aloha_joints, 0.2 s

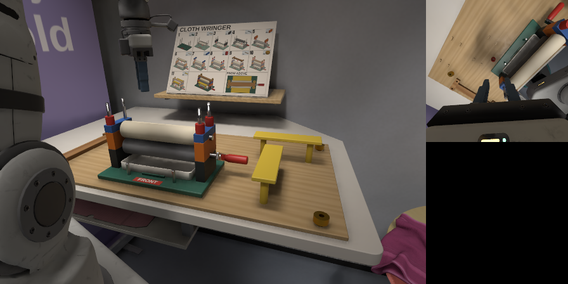R joints -35 10 106 1 65 -117, 433 261 209, -1 0 -100, -47 -88 0, 34. Torso joints 380. Camera 41 -282 299, 73 58 -36, 62 -79 -2
[-0.606, 0.175, 1.842, 0.011, 1.132, -2.050, 0.31, 0.380]

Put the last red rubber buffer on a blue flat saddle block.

[-0.593, 0.218, 1.831, 0.009, 1.102, -2.358, 0.31, 0.380]
